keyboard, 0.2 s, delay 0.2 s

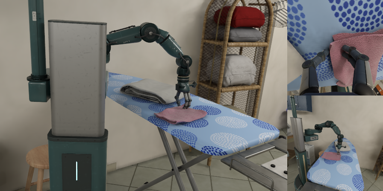R 224 465 1409, 5 100 -8, 58 -9 -81, 31, tips 0 -22 122, 10 23 123, -10 22 123. Camera 1385, 2 29 96, 100 -6 0

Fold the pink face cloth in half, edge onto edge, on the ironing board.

> f1 s1 x22 thumb 0 2 0 index 0 -3 0 middle 0 -1 0
